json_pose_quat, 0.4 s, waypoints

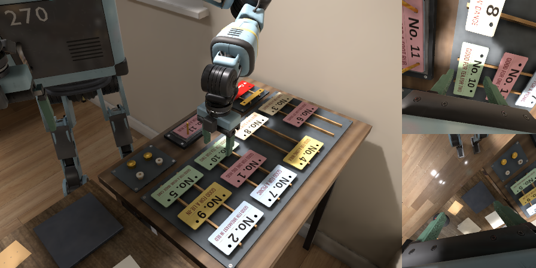R 425 -80 255, 0 0 -100, 0 100 0, 110. L 372 356 38, 0 0 -100, 87 50 0, 68. Base. Camera 976 110 627, -73 24 -64, 32 95 -2
{"right": {"position": [0.425, -0.080, 0.255], "rotation": [0.000, 0.000, 1.000, 0.000], "gripper": 0.110}, "left": {"position": [0.372, 0.356, 0.038], "rotation": [0.000, -0.502, -0.865, -0.002], "gripper": 0.068}, "base": [0.000, 0.000, 0.000]}

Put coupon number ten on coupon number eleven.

{"right": {"position": [0.425, -0.080, 0.254]}, "left": {"position": [0.372, 0.356, 0.018], "rotation": [0.005, -0.502, -0.865, -0.001]}}
